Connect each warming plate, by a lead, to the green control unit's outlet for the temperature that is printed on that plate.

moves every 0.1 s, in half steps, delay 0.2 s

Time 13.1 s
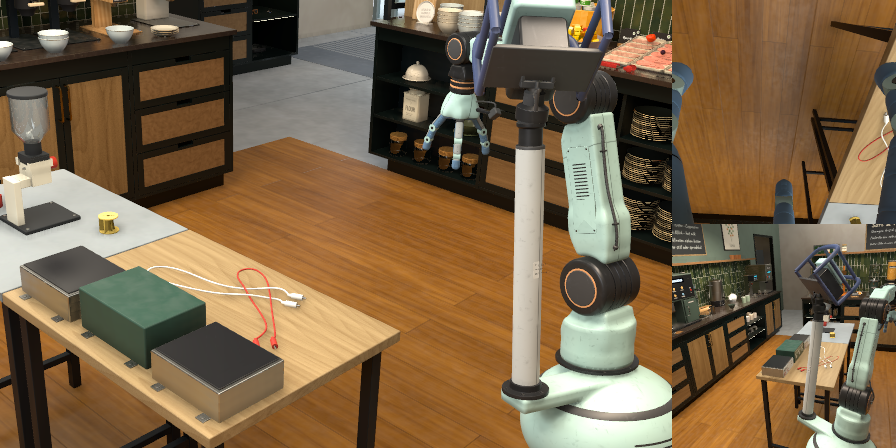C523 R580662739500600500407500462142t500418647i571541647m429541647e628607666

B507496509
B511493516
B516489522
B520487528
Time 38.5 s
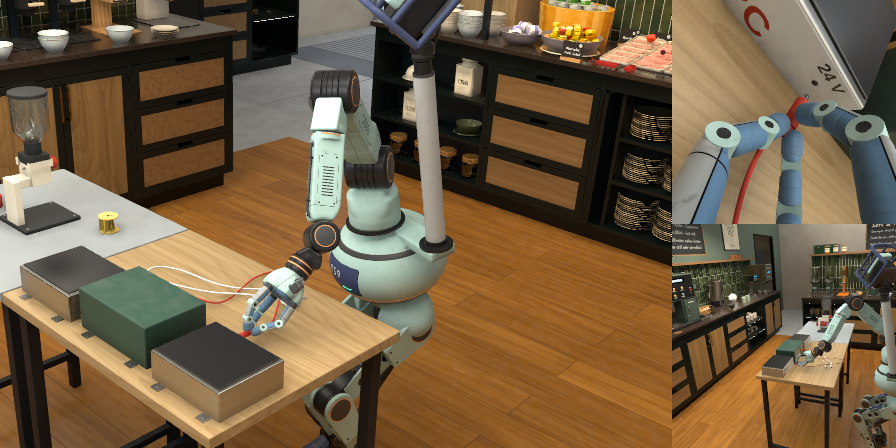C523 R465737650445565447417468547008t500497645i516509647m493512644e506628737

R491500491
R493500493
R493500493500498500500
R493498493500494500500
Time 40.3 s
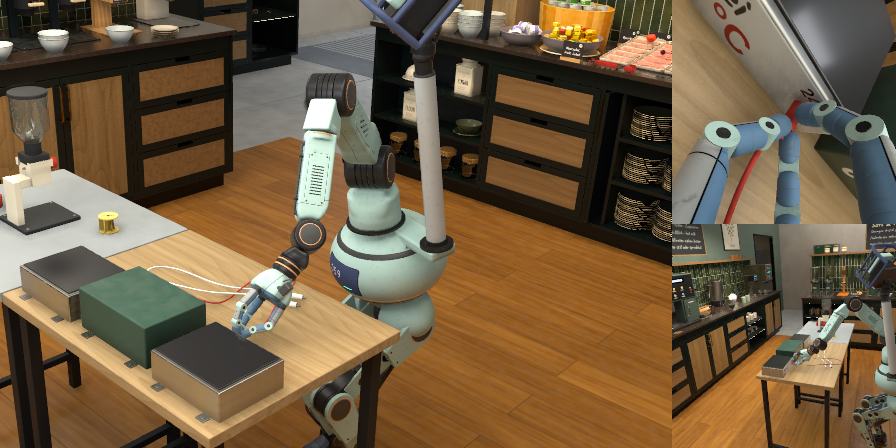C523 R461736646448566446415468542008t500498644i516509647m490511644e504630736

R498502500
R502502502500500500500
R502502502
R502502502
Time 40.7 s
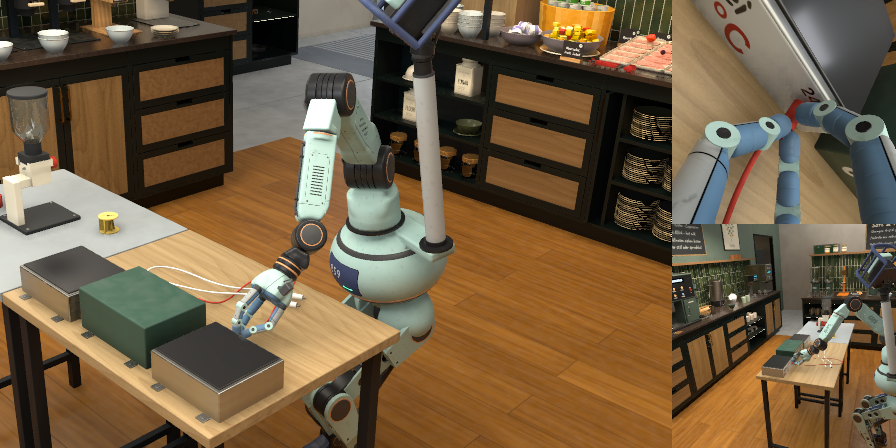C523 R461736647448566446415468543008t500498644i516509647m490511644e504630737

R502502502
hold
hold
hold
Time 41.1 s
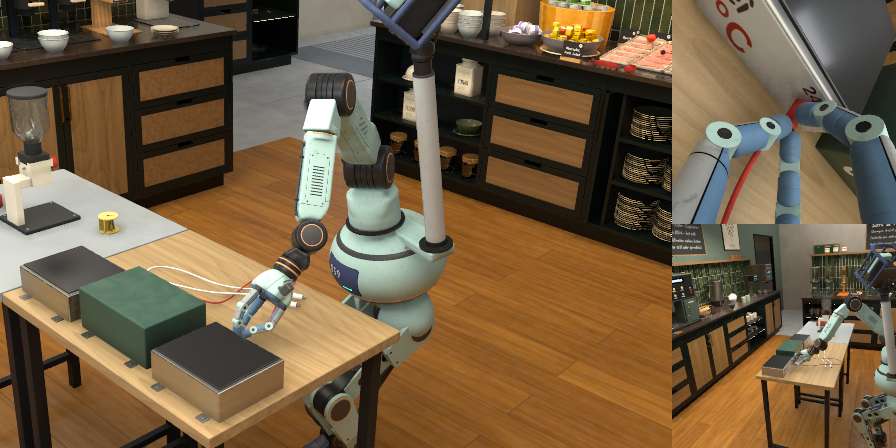C523 R461737647448566445415468543008t500499644i516509647m491512644e504630736

Rt500478503i503502500m489502503
R502498502t500471503m488502503
R507492507t500470502m486502503
R511488513500498500500t500490501m493500502
R514484520500492500500t500503500m499499500
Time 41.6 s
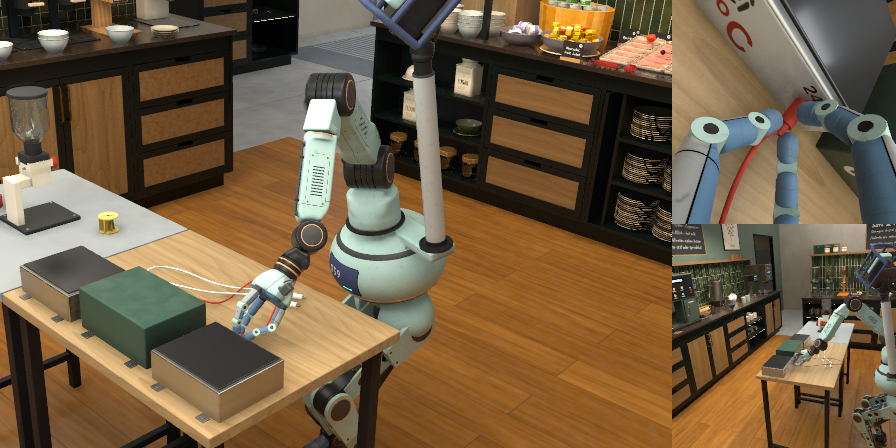C523 R462736647448566446415468543028t500477646i519511647m483512646e504629737

R511484525500486500500t500508500
R509486529500476500500t500505500
R507490531498468500500
R504492533498462500500
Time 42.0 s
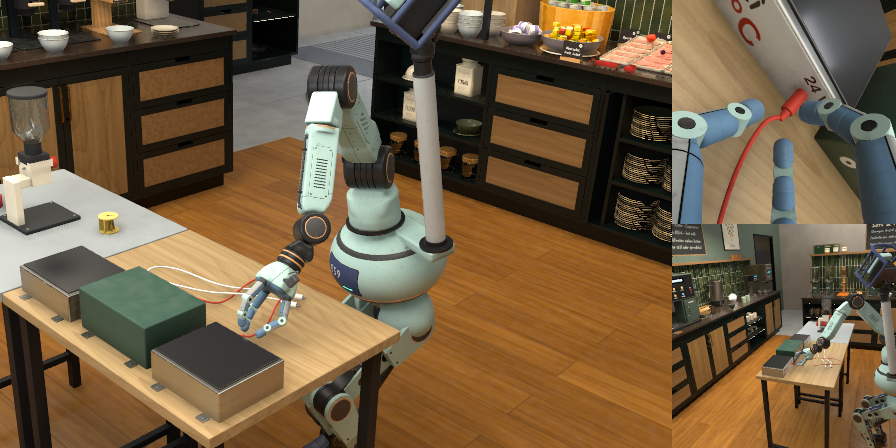C523 R464734651451566443413468538032t500475646i519511647m479512647e505625741

R504494533500460500500m501500500
R504496533502460500500
R504498533500462500500
R504498533500460500500
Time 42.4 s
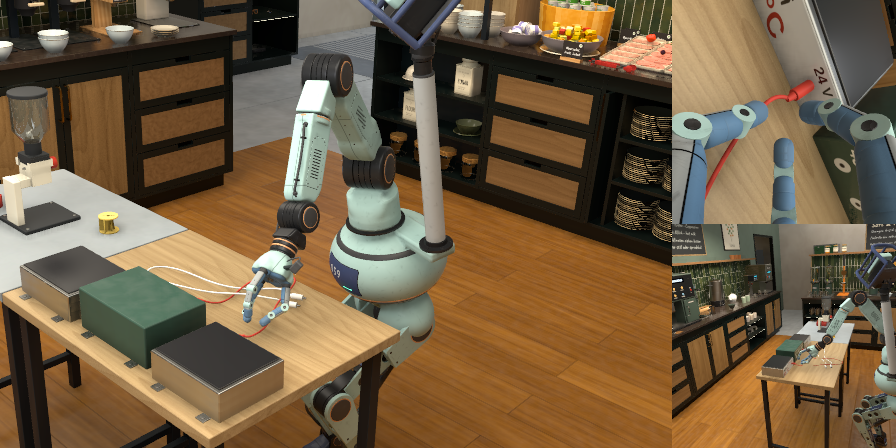C523 R466732657468565431406468514030t500477647i519511647m479512647e501621749

R506498535500456500500
R504500537500452498500
R505500541500450498500
R505502541500450500500
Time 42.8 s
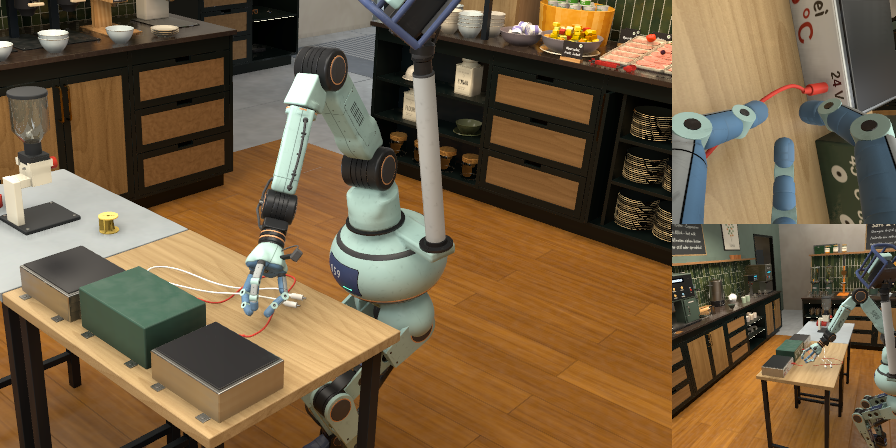C523 R468731664489565425406468486030t500477647i519511647m480512647e497619756

R506502539500450500500
R506504539500450498500
R506506539500448500500
R504506537500450500500
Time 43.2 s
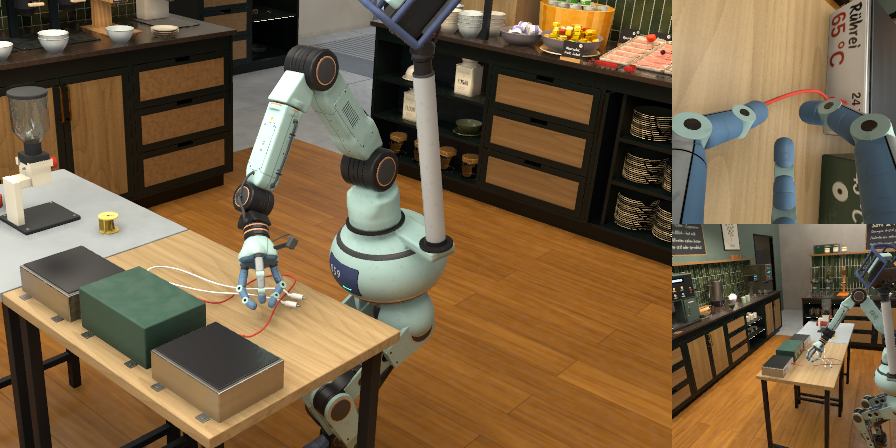C523 R470731673517565426418468453030t500477647i519511647m480512647e491620759

R504506537500450500500
R506506539500450500500
R506508537500450500500
R506508537500450498500
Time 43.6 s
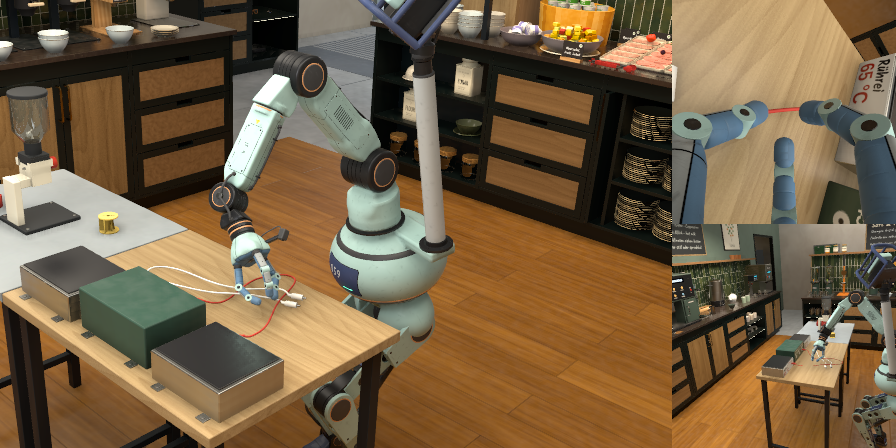C523 R471732682543565437440468426030t500477647i519511647m480512647e484624759

R504510537500452498500
R504510535500452500500
R506510535500452500500
R508510535500452500500
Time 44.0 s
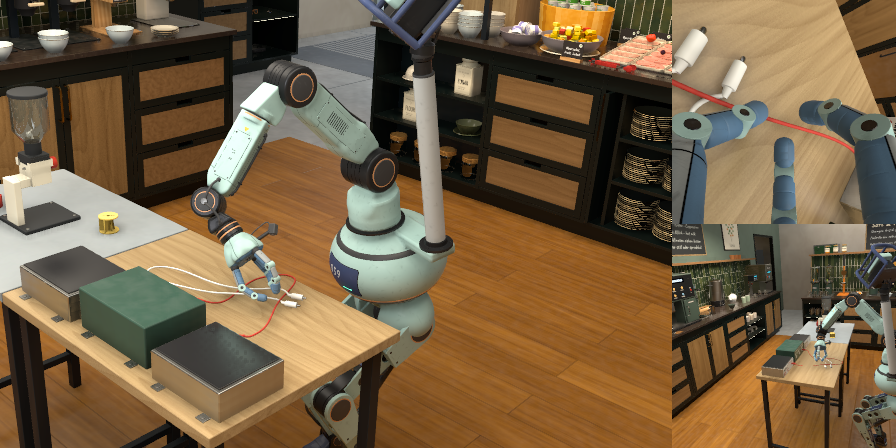C523 R473734691563564457471469410030t500477647i519511647m480512647e479630756

R507508531500456500500
R505506527500460500500
R505506523500468498500
R506506519500474498500
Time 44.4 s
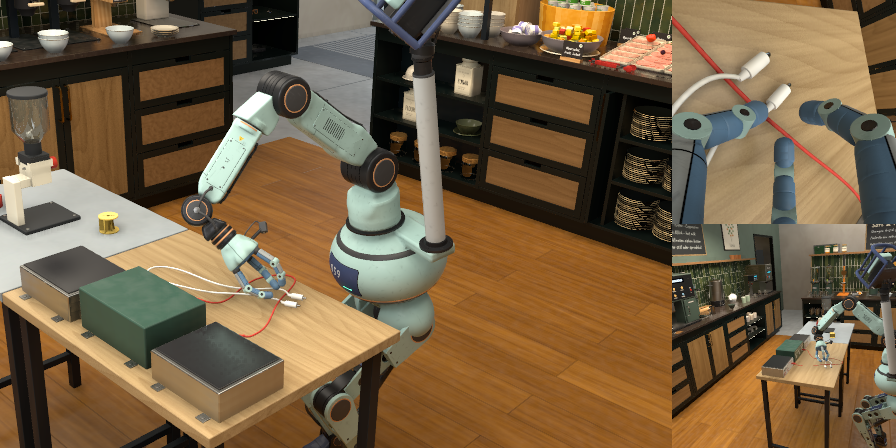C523 R475736699574564482504468405030t500477647i519511647m480512647e476636752

R503504512500482500500
R501502508500488500500
hold
hold
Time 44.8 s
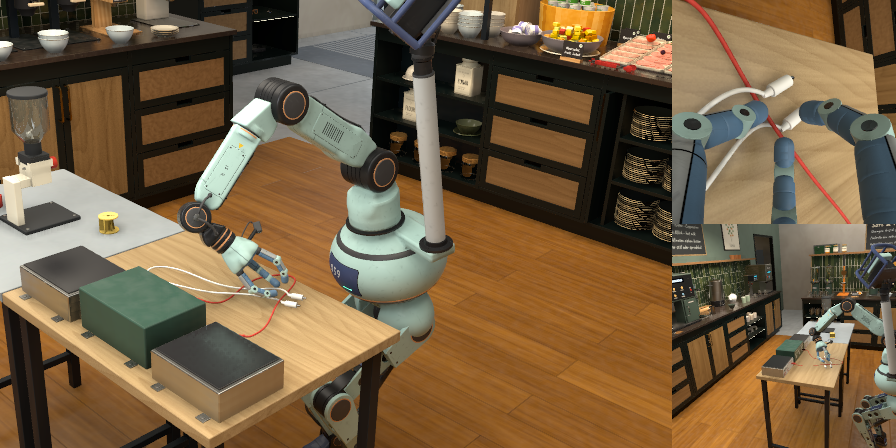C523 R476737704577564497523468408030t500477647i519511647m480512647e475638750

hold
R510502501500508500500t500502499i496498498m503498498
R520502504500516500500t500506498i492495496m508495497
R528502505500520502500t500502500i497498499m503498499
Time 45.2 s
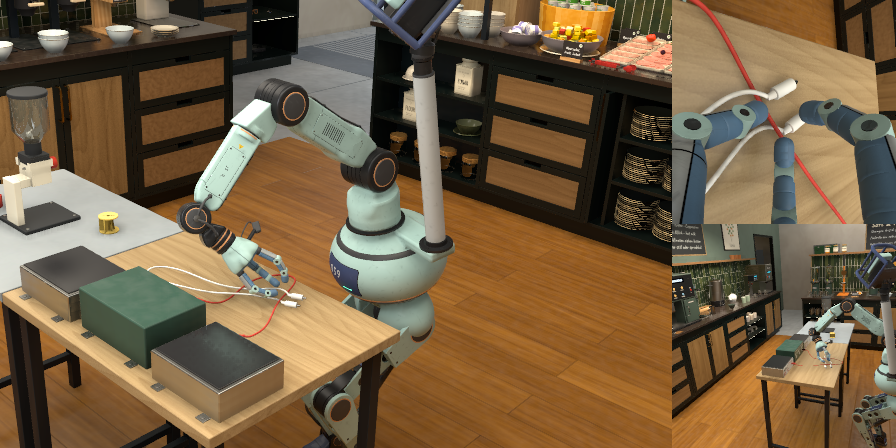C523 R476737705577564499525468409030t500477647i519511647m480512647e475639749

R532504506500524502500t500504499i495497498m505497498
R535504508500528500500t500498501i504502502m496502502
R535504508500528500500
R530510505500524500500
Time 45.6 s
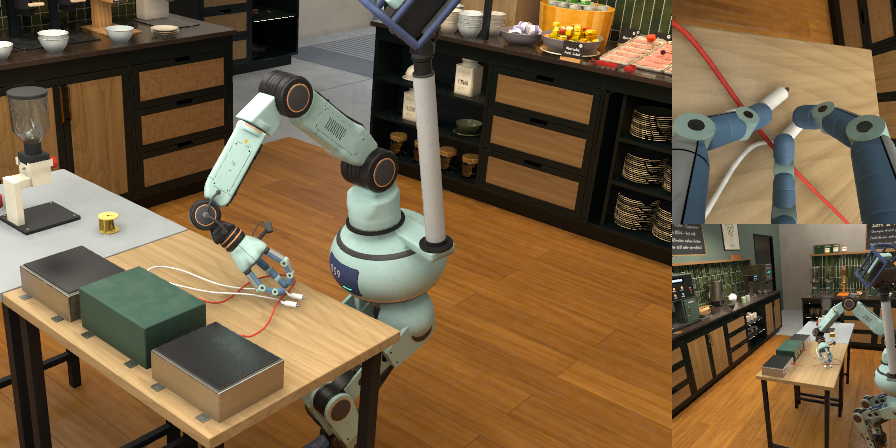C523 R481738705575564488512468406019t500481646i514508645m485509645e477634753

R522514502500520500500
R512516501
R504516502
R500514502500500500500
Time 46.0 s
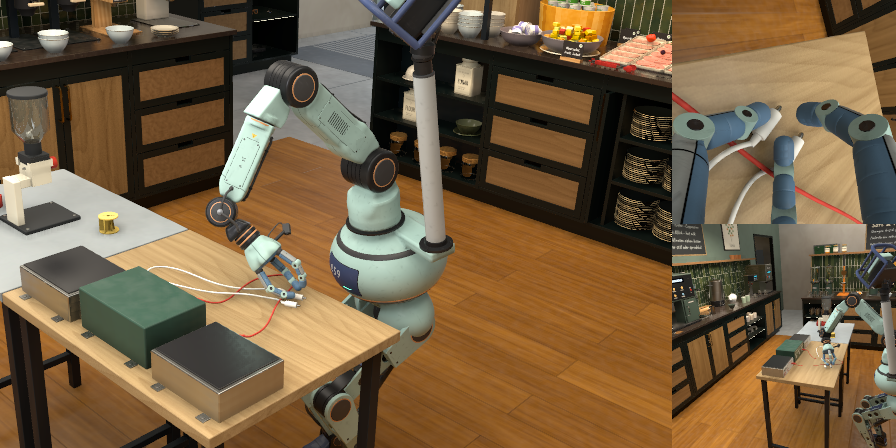C523 R488740706572564473493468406026t500479646i518510646m482510647e480629756

R496508502
R489506505
R483504506
R477502507m497498500
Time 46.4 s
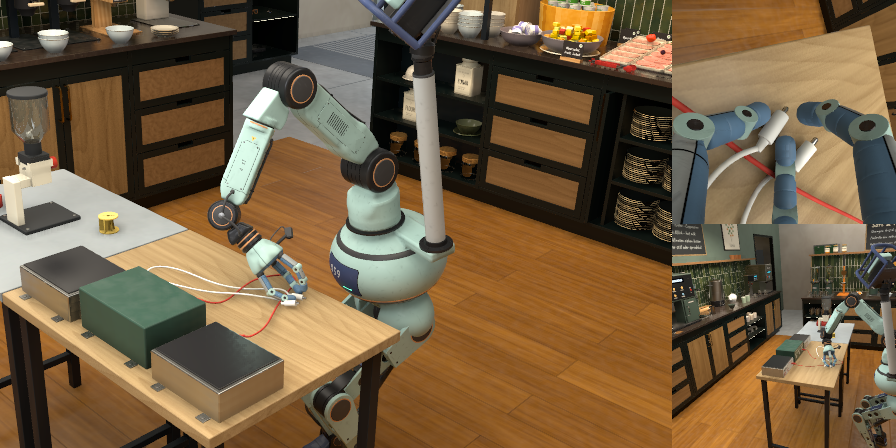C523 R488742706571564473493468406025t500479646i518510646m483512646e479630756

R477502507
R489504505m495497500
R500506500m495497501
R502508500m494496501
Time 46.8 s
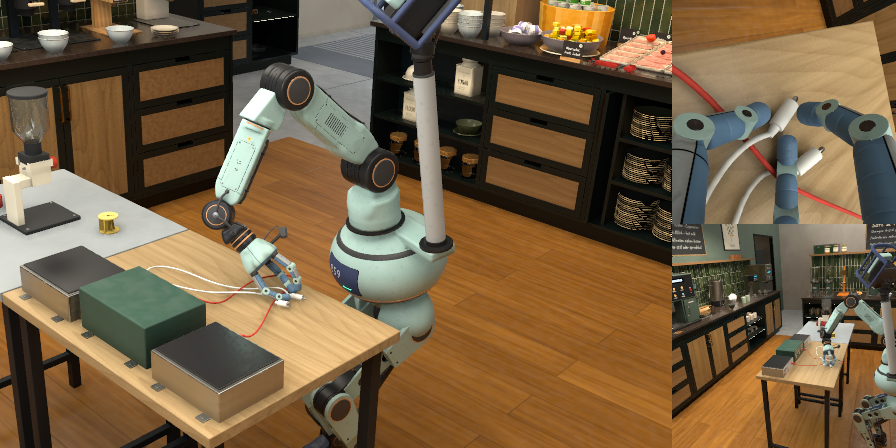C523 R484743708571564473493468406025t500479646i518510646m484512646e477631756

R502510500
Rt500499501m494495501
hold
Rm493494501
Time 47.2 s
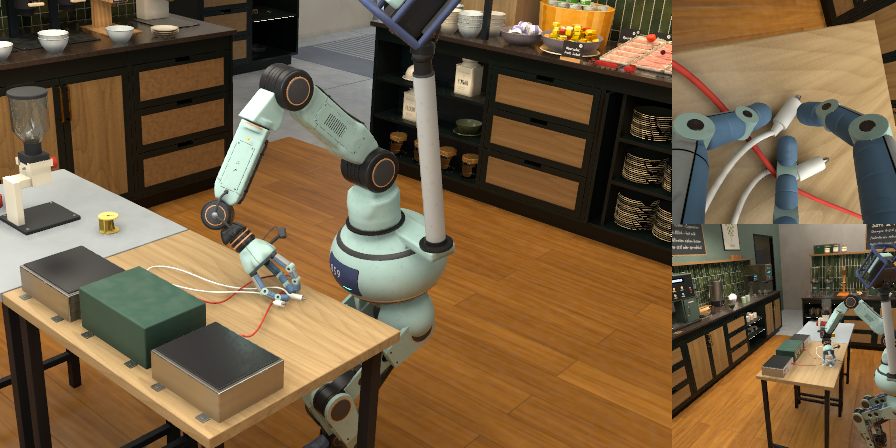C523 R484743708571565472493467406025t500480646i518510646m484513646e477631756

Rt500498501
Rt500508501m507493501
Rt500519495m513489495
R502510500t500517495
Rt500512496
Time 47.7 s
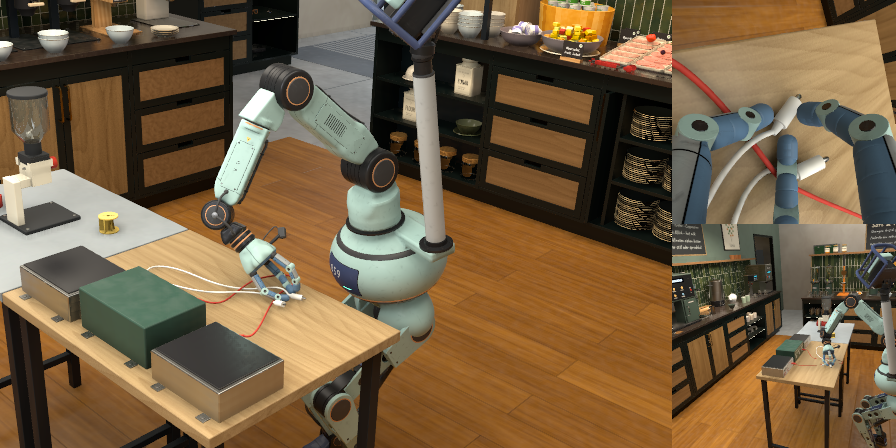C523 R484744708571565473493467406015t500488646i518510646m489510646e477632756

Rt500508497m503492497
Rt500510497
Rt500511496
Rt500511496
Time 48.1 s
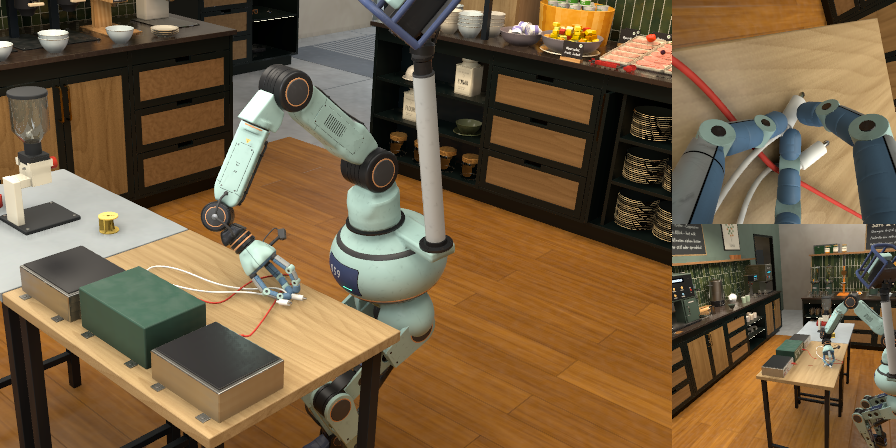C523 R484744708571565473493467406010t500494645i518510646m493511645e477632756

Rt500511496m503490496
Rt500511496m504489496
hold
hold
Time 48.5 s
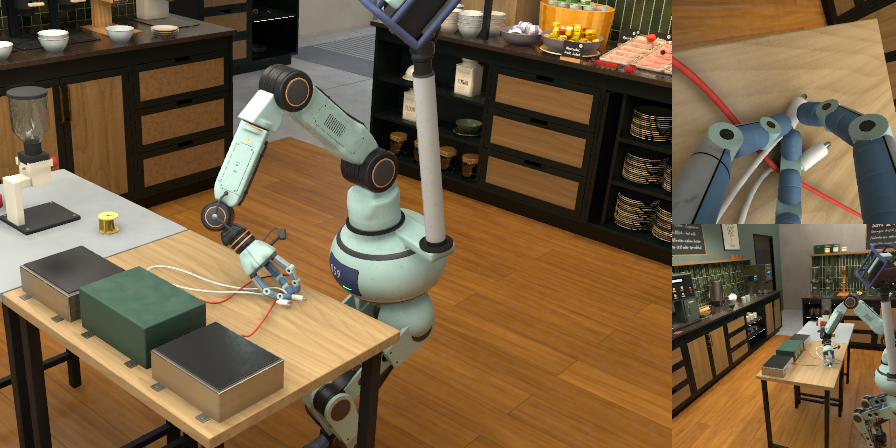C523 R484744708571565473493468406009t500499645i518510646m492513646e477632756

hold
R500494498
R498484500500502500500
R485476504500510500500
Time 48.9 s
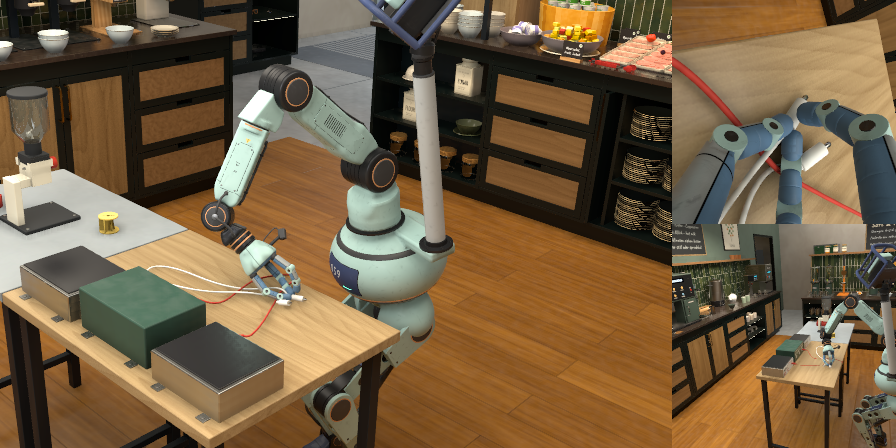C523 R484744708571565473493468406008t500500646i518510646m491513646e477632756

R473472511500518500500
R458474517500524498500
R445480522500530498500
R433484527500538500500
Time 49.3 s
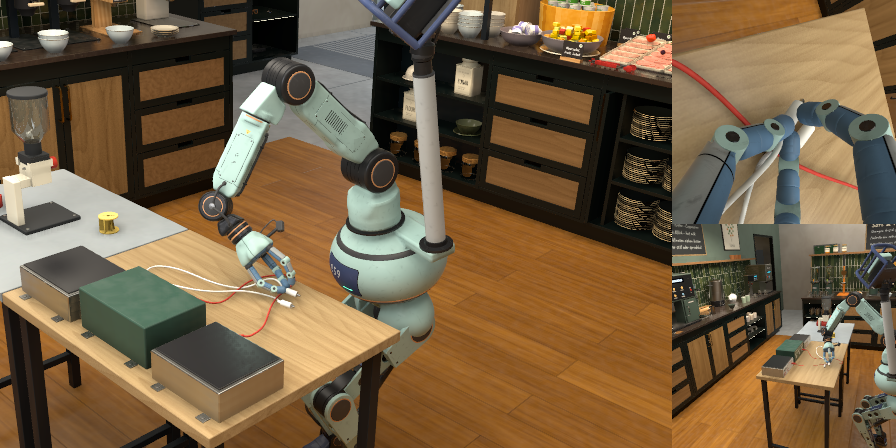C523 R478738710568564464482468407008t500501645i518510646m490511646e478628761

R426488528500542500500
R424490530500542500500
R422490530500542500500
R424490530500542500500
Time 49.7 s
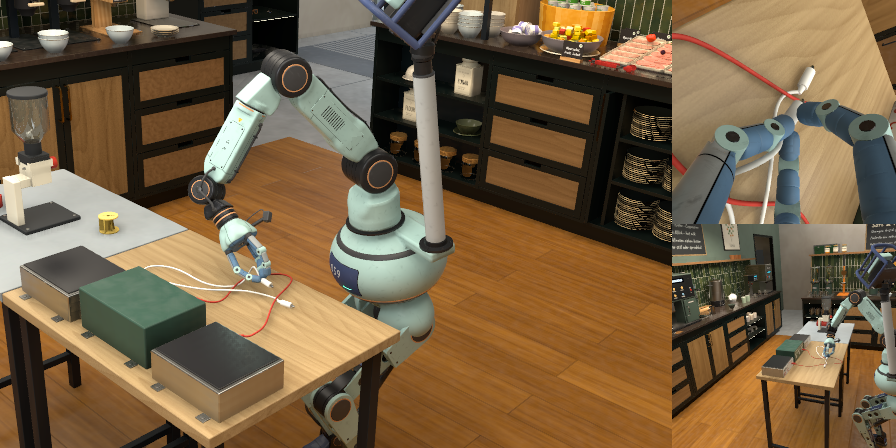C523 R464735714556564448458468415008t500501645i518510646m490511646e477626767

R424492530500544500500
R424492530500544502500
R424492530500542500500
R422494530502544500500
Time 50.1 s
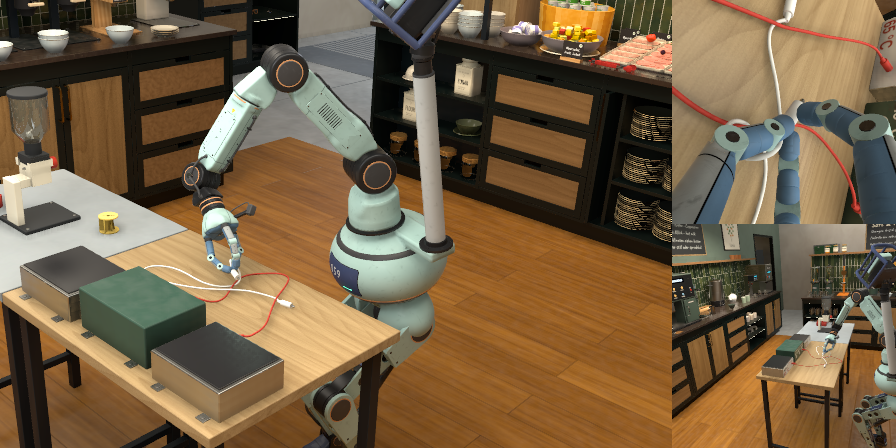C523 R445733721534564431431468436008t500501645i518510646m490511646e475624776

R422496528502544500500
R424498528500544502500
R424502528500544502500
R424504528500544500500
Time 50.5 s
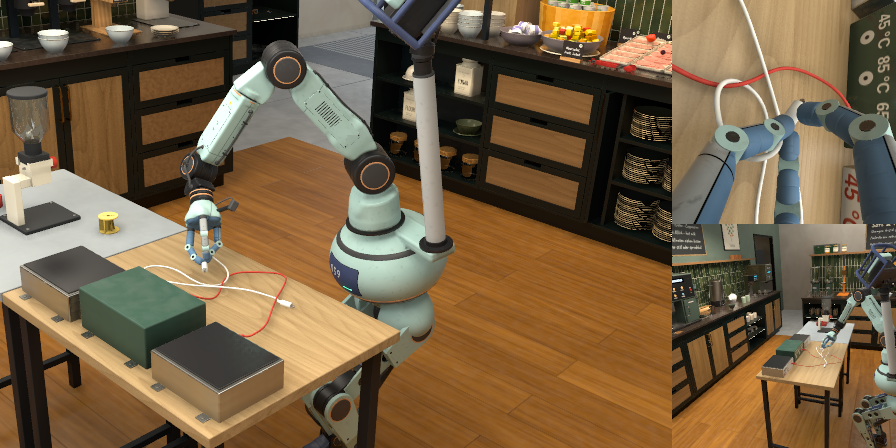C523 R430732727513564425415468458008t500501645i518510646m490511646e474623780

R424504528500542500500
R425504526500542500500
R425506526500544502500
R425506526500544502500
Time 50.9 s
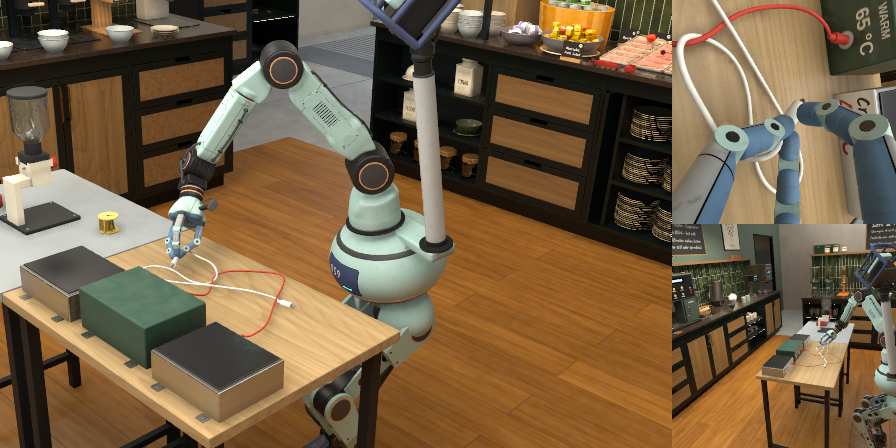C523 R412733733489564424406468487008t500501645i518510646m490511647e473624783

R423504526502544500500
R425504524502544500500
R427506522500542502500
R434506515500536502500
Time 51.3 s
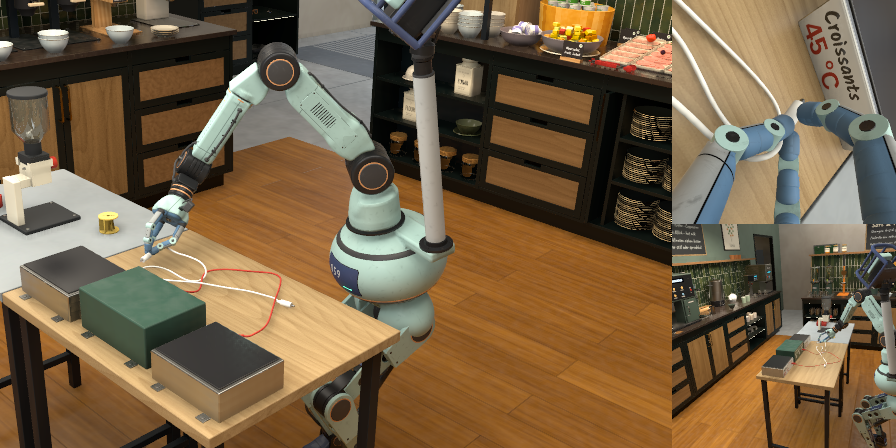C523 R395734739465565432407469518008t500501645i518510646m490511647e471625783

R441506507500532502500
R454506497502526500500
R467506492502518500500
R477504489500510502500
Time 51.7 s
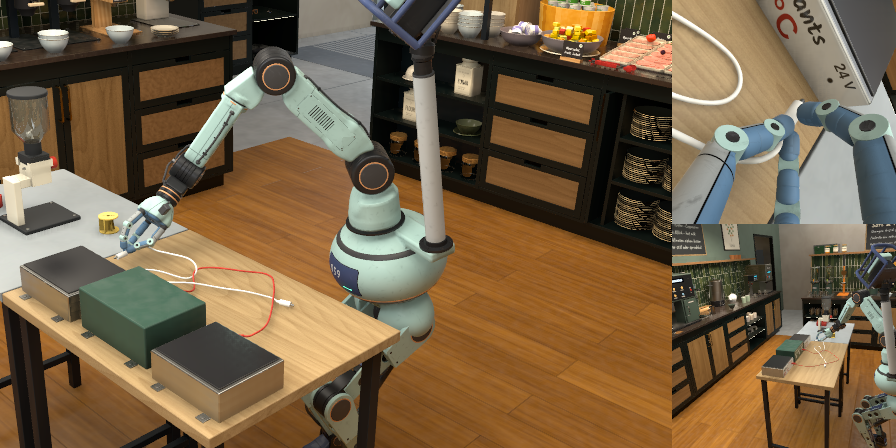C523 R379736742448565444415468543008t500501645i518510646m490511647e468629781

R487504490
R493502493
hold
R500500500
